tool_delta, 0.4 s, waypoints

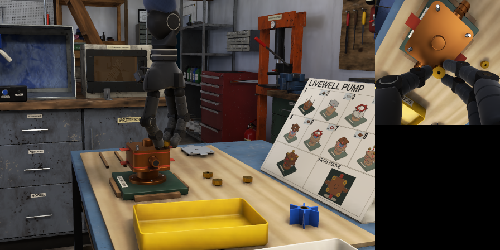R -52 195 998, 1 100 0, 61 0 79, 16, tips 0 -20 177, 15 19 178, -15 18 179. Base. Camera 331, 0 16 99, 100 -1 0

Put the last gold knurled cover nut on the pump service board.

R499500500500500480484t500506498i500497499m500496498 B500500500
